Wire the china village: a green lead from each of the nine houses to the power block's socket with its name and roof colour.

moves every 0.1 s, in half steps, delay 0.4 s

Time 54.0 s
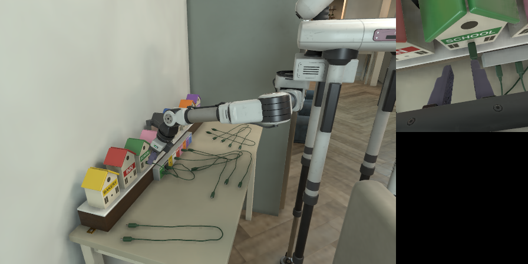C524 R449632470452587515529500596028e556561422

R491538376500482500500e510536492
R490542384500484500500e497540497
R487546398500486500500e491542499
R484548427498490501500e481540507
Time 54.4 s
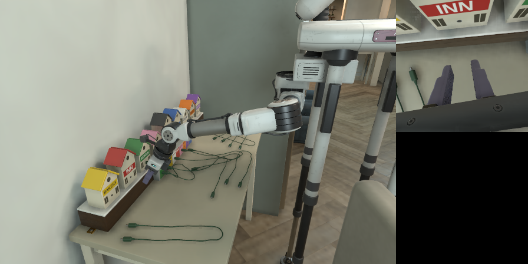C524 R447640441451587509516500599028e563569418

R482548462498494501500e480532509
R486534486e484522508
R493516498
hold
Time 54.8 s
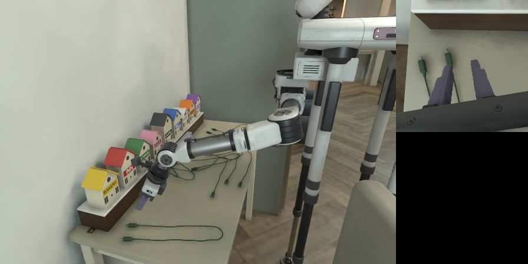C524 R445650417450587503505499600028e561578418

R500500500
hold
R494506502500498500495
R486520503
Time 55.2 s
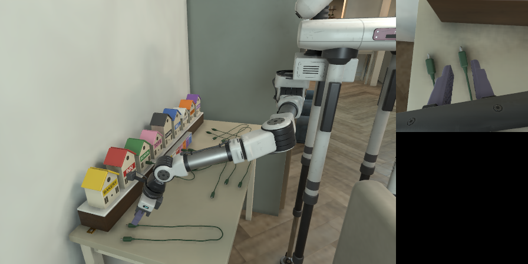C524 R443656414450587502504500600028e559581420

R482530504
R484530504
R492520501498500501500
R496510501
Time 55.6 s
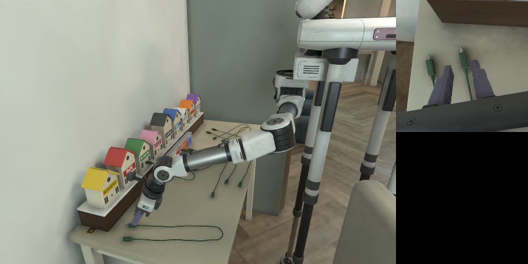C524 R441657414450587502503500600023e557582420

hold
hold
R502500499500500500477
hold
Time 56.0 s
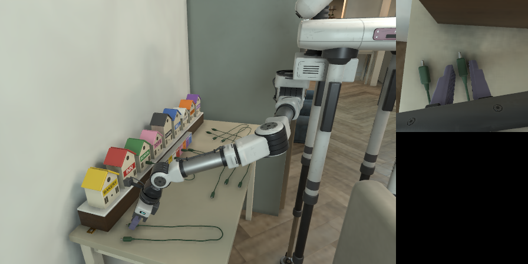C524 R439662414450587501503500600023e555585422

hold
hold
hold
hold
hold
